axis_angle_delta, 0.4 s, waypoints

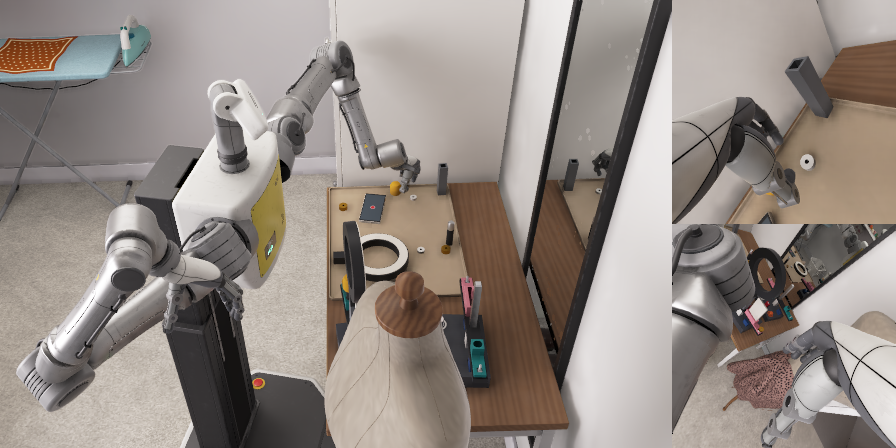R 129 -426 571, -3 -23 -97, 76 63 -17, 104, tips 9 -10 133, 25 112 135, 7 113 135, -11 113 131. L 372 680 56, 1 2 -100, -28 -96 -3, 23, tips 15 -23 122, 17 -78 123, 7 -47 80, -11 -43 71. Base. Camera 588 -1190 1515, -19 73 -65, 98 22 -4

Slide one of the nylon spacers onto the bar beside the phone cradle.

right position: 0.0 0.0 0.0; rotation: 0.95 0.32 -0.04 0.1; thumb: 0.0 0.0 0.0; index: 0.0 0.0 0.0; middle: 0.0 0.0 0.0; ring: 0.0 0.0 0.0
left position: 1.2 -0.2 -5.1; gripper: 2.3; thumb: 0.0 -0.2 0.0; index: 0.0 0.1 0.0; middle: 0.0 0.0 0.0; ring: 0.0 0.0 0.0
base: 0.0 0.0 0.0
